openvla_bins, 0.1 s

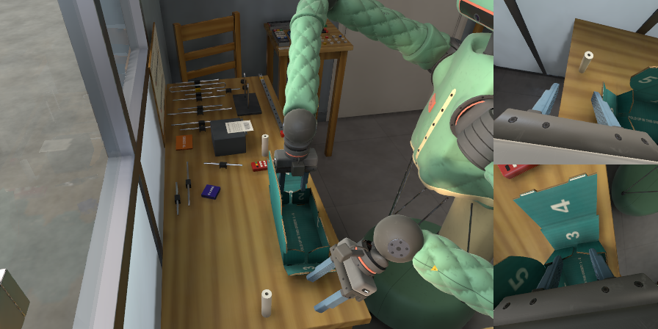R 131 63 1092, -1 77 64, 100 -5 7, 51. L 149 269 804, -65 62 43, -9 -63 77, 62. Camera 1601, -2 -77 -64

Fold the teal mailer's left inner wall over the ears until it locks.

128 128 128 128 128 128 117 127 115 134 130 129 129 144
